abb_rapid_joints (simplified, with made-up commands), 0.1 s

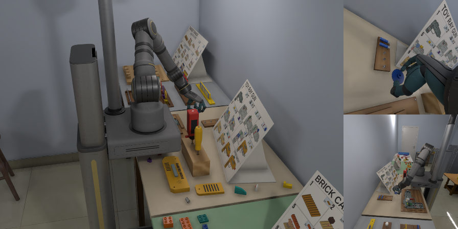R joints -87 43 -29 114 -29 37 124, 334 267 81, 1 0 -100, 82 -58 1, 19, tips 13 17 91, 14 59 92, 5 37 53. Torso joints 583. Base. Camera -99 -1270 901, 18 87 -46, 98 -20 -1
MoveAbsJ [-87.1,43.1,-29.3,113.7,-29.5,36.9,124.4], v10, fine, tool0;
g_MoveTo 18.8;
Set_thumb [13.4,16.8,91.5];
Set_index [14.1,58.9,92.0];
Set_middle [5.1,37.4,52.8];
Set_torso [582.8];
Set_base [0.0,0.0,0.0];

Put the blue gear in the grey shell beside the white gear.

MoveAbsJ [-96.7,42.6,-27.7,120.5,-30.4,35.7,133.8], v400, fine, tool0;
g_MoveTo 3.3;
Set_thumb [13.1,22.8,89.3];
Set_index [15.4,50.4,89.0];
Set_middle [5.0,36.9,53.4];
Set_base [0.1,0.0,0.0];
